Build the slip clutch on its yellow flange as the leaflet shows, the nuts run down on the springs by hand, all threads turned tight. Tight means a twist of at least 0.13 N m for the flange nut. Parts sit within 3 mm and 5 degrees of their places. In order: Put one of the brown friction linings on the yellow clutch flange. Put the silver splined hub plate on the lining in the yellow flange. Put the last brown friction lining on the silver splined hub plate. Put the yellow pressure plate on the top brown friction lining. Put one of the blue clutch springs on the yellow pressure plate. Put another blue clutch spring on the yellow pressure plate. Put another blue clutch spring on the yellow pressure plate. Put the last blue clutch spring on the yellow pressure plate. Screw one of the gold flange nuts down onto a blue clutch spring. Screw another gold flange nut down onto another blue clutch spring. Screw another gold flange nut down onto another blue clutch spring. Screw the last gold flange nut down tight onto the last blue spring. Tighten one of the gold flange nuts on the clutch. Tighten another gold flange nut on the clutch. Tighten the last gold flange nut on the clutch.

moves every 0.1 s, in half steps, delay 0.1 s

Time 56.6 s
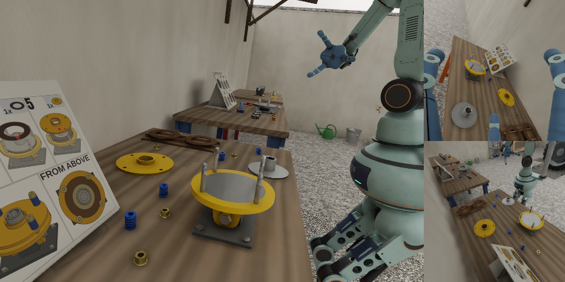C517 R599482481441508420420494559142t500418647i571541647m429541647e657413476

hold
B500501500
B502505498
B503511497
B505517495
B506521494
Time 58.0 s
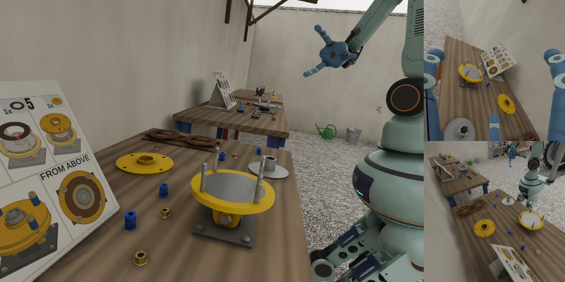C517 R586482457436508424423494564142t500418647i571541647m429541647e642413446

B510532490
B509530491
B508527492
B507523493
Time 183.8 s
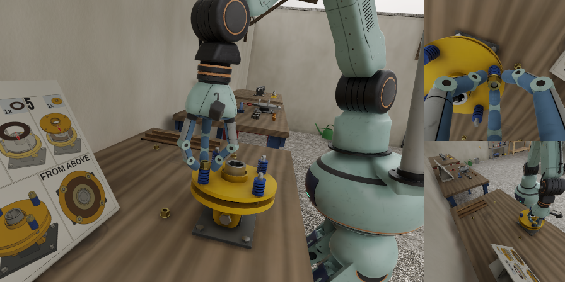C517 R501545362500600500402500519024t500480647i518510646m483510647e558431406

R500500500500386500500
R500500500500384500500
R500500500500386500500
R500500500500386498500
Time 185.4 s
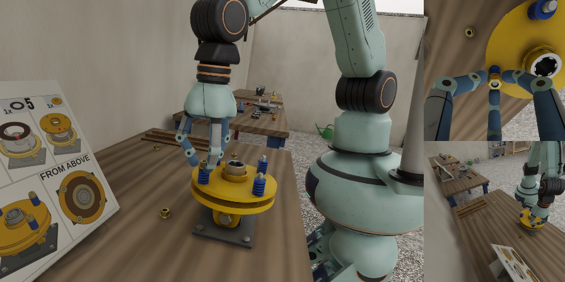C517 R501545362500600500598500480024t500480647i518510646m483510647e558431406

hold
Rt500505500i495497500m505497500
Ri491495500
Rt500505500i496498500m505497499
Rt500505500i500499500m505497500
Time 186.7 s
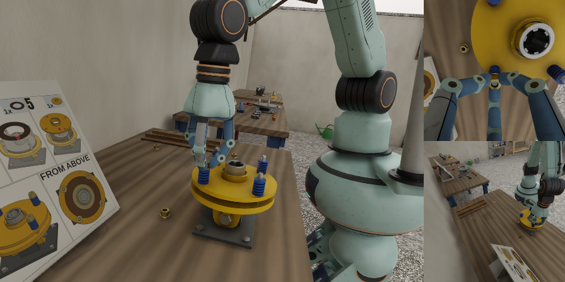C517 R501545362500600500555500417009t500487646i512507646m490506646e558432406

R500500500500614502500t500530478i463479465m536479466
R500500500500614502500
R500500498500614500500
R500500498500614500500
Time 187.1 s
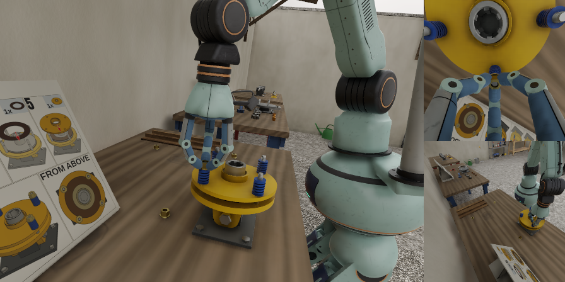C517 R501545362500600500472500404009t500487646i511507646m490506646e558432406

R500500498502614500500
R500500498502614500500
R500500498502614502500
R500500498502612502500
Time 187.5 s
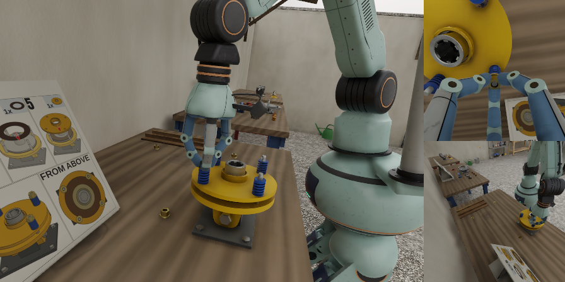C517 R501545362500600500409500459009t500487646i511506646m489506646e558432406

R500500498500614500500
R500500498500614500500
R500500498500614500500
R498500498500614500500
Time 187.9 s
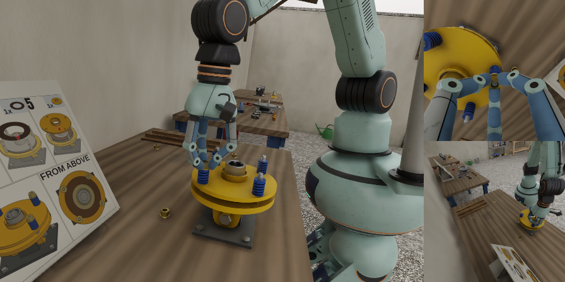C517 R501545362500600500409500542009t500487646i511506646m489506646e558431406

R498500498502616500500
R498500498502614500500
R498500498500606500500
R498500498500566500500
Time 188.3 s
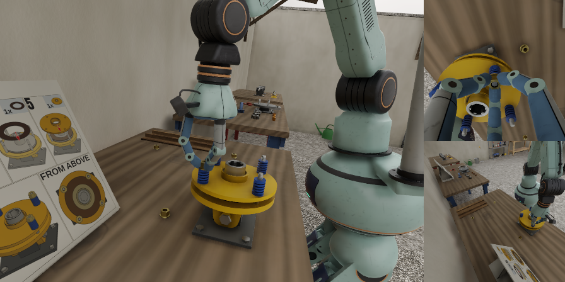C517 R502545362500600500471500596010t500487646i512506646m490507646e558432406

R498500498500524500500
hold
hold
Rt500517491i478489486m520487486
Rt500501500i499500500m501500500
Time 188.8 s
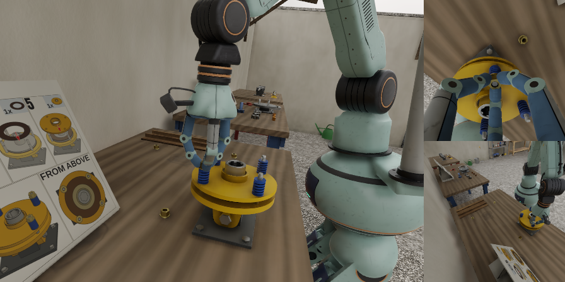C517 R502545362500600500481500598010t500487646i513505646m490508646e558432406

Rt500498500i502501500m498501500
Rt500496500i503501500m497502500
Rt500491499i507504499m492504499
Rt500490500i507505500m491504500
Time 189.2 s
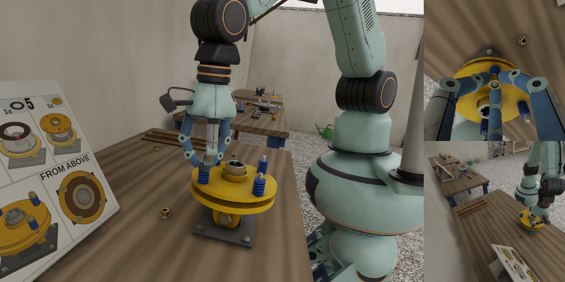C517 R501545362500600500481500598023t500480646i518508646m484511646e558432406

Rt500494500i505504500m492503500
Ri502503501m496500501
R500490500m499499500
R500472500
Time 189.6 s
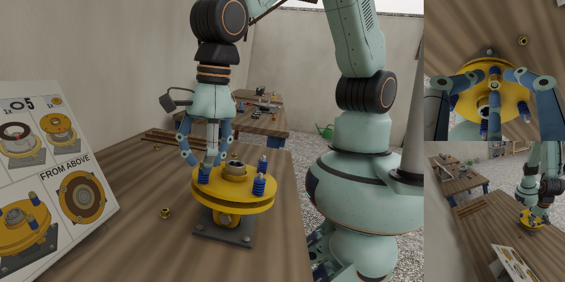C517 R501544362500600500481500598033t500476646i521512647m478512647e558431406

R489456506497494505500
R468444514488482512500
R444468518491472516500
R426518520503470514500
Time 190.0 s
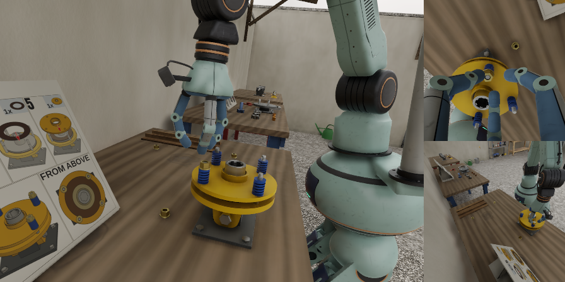C517 R492536365492600495467502594032t500476646i521512647m479512646e561428411

R425566514511472506500
R439592513513476495500
R463598517510480488500
R483594519505482483500
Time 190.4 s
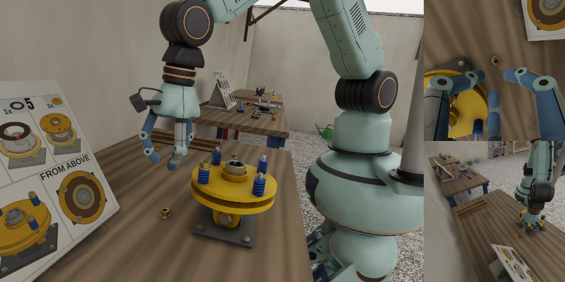C517 R481553368496600501452497588032t500476646i521512647m479512646e546441405

R495578517499484484500
R500556512498488488500
R501532508497494493500
R503514504
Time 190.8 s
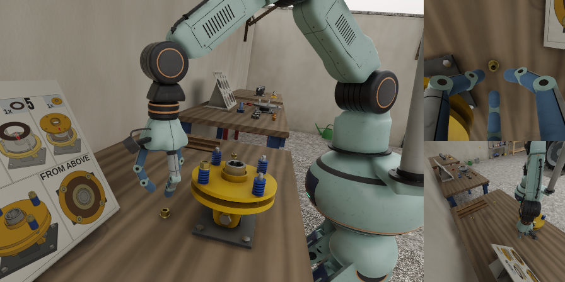C517 R481566371506600500444503583032t500476646i521512647m479512646e539450404

hold
hold
hold
R498506500497490496500
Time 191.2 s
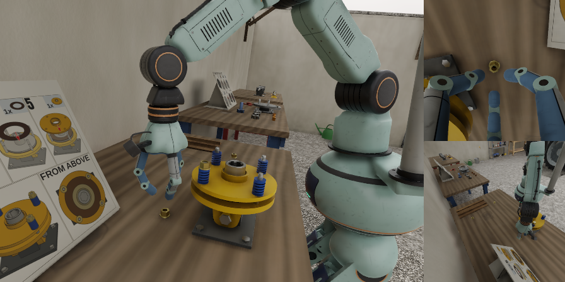C517 R481566371506600500444503583032t500476646i521512647m479512646e539450405

R498514500495480493500
R498524500492470487500
R498530500487462486500
R498534502485460486500
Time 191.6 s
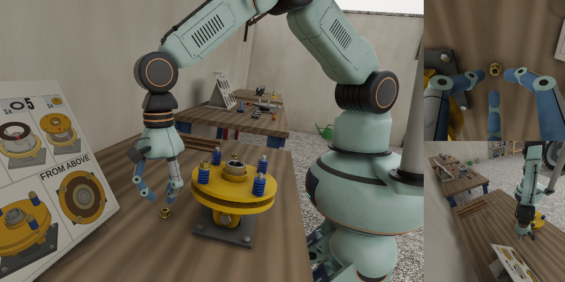C517 R481572371516599495426515565032t500476646i521512647m479512646e535456405

R498532502485464486500
R502534500488478492500
R504532499495490497500
R504518499
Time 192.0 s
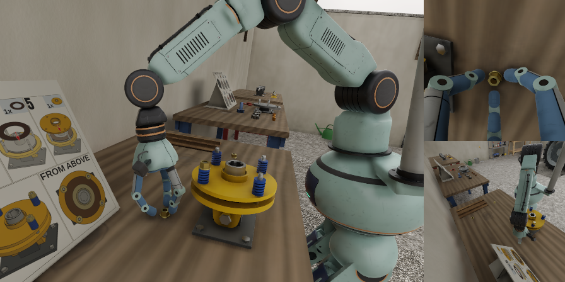C517 R482578371522597492418523553032t500476646i520512646m479512646e530463405

hold
hold
R502506500500500498500
hold
hold
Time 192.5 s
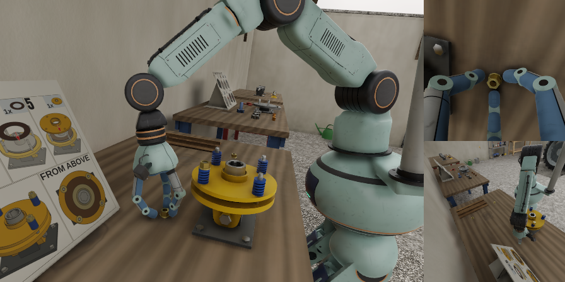C517 R482578371522597492418523552031t500476646i519511645m479512646e530463405

Rt500505500i498498501m505497500
Rt500502500i501500500m501499499
Rt500504499i496497499m506497498
Rt500507497i490495496m511494495
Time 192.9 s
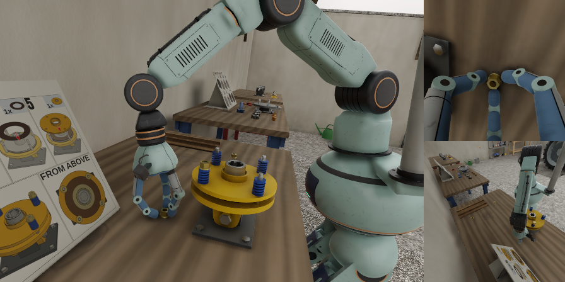C517 R482579371522597492418523552025t500479646i518510645m482510646e530463405

Rt500510496i487493495m513493494
hold
Rt500506498
Rm507496497
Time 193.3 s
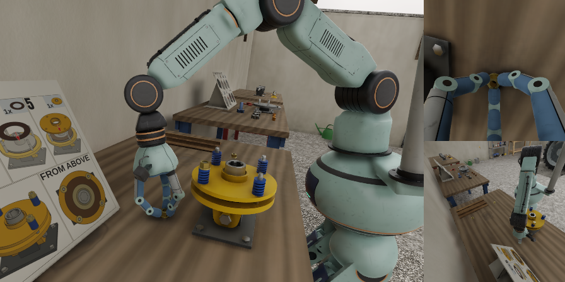C517 R482579371523597492418523552013t500484644i512507643m488507643e530464405

R500498500
R500486500
R500472500
R502466500
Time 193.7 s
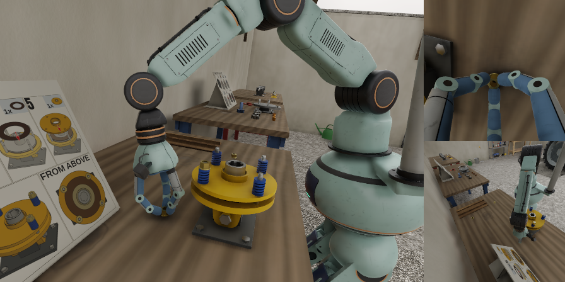C517 R482576371523597492418523553013t500484645i512507643m488507644e531462405

R500466500
R500480500
hold
hold
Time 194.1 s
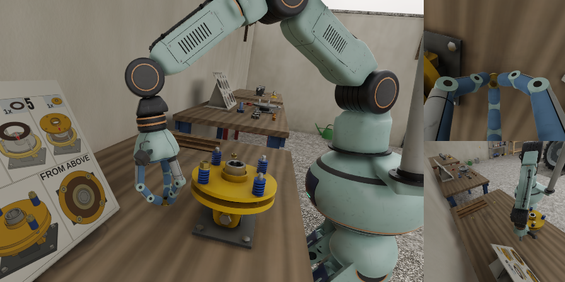C517 R482571371522597492418523553013t500484645i512507643m488507644e532459406

R496496499498490500500
R491488496494478503500
R480476490493464507500
R468464483492452512500
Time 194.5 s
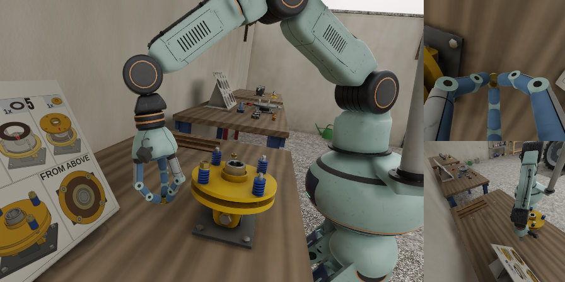C517 R480569370521597492410522538013t500484645i512507643m488507644e533459405

R464458480491444516500
R464454480491440520500
R470454483494440521500
R479454486496442523500
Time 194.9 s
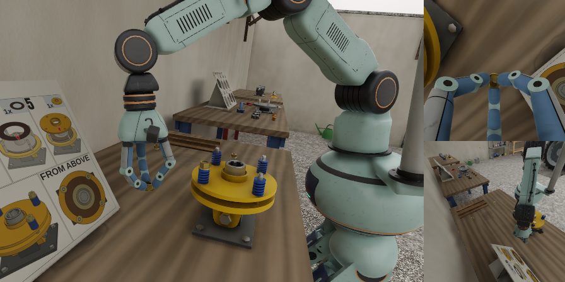C517 R472559366510599494401510494013t500484645i512507643m488507644e535456404

R492456489497442527500
R501458494499442527500
R512460500501442528500
R519464505503442528500
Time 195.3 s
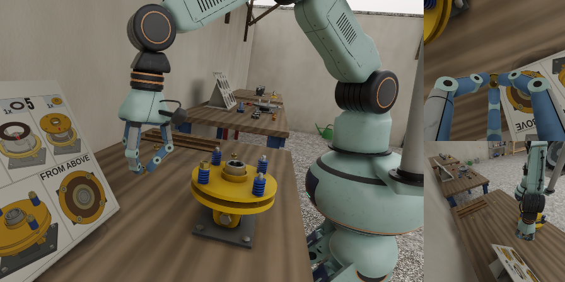C517 R471549364492599493413490451013t500484645i512507643m488507644e543445405

R530466507507444527500
R536468510511444526500
R543470514513444526500
R550472517515444526500
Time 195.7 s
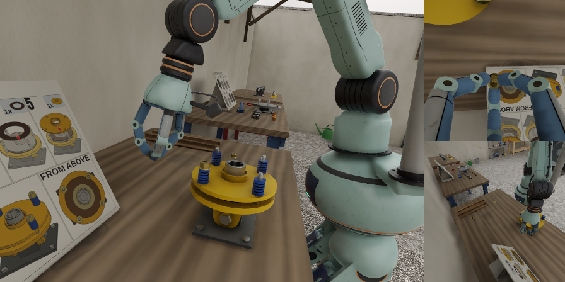C517 R478542366474596493446480418013t500484645i512507643m488507644e555432410

R557474520517446525500
R563474519519444525500
R565478522522444522500
R568480524526446520500
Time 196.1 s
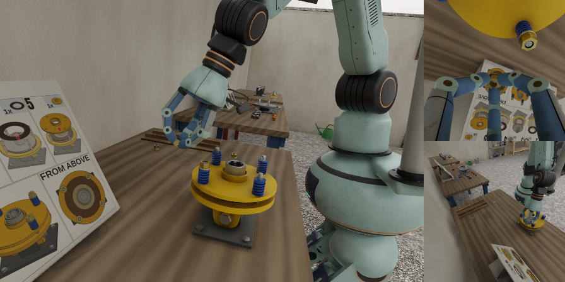C517 R491536371459591492489486402013t500484645i512507643m488507644e570422416

R571482523528446517500
R574482525529446515500
R574484525531446513500
R571488523532446508500
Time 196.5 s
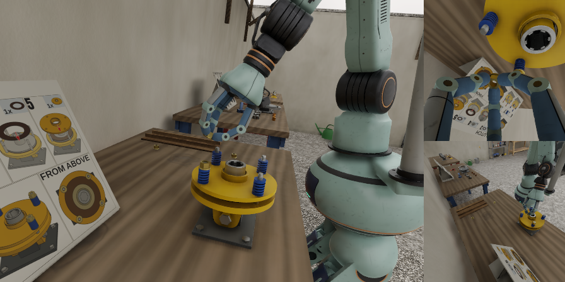C517 R508532376451587492531508405013t500484645i512507643m488507644e584416423

R571490521531446504500
R569492520533446500500
R562494517534446496500
R556496514533444492500
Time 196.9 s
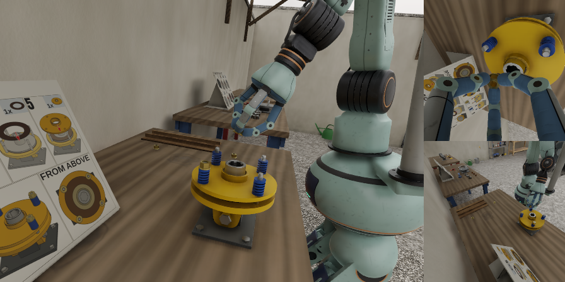C517 R523530381453588493566530431013t500484645i512507643m488507644e594413431

R547498512530446486500
R540500507529446482500
R531502502529444480500
R522504500527444479500
